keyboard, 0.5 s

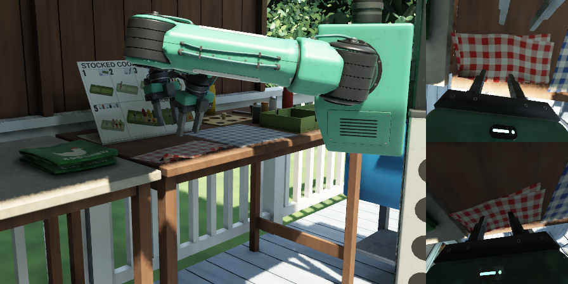R -140 255 1480, 20 96 -19, 72 -1 69, 51. L -74 264 1378, -21 95 23, 73 0 69, 50. Base. Camera 1142, 0 21 98, 100 0 0

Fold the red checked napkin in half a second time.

R> w1 L> d8 r8 w25 i1 j1 x1
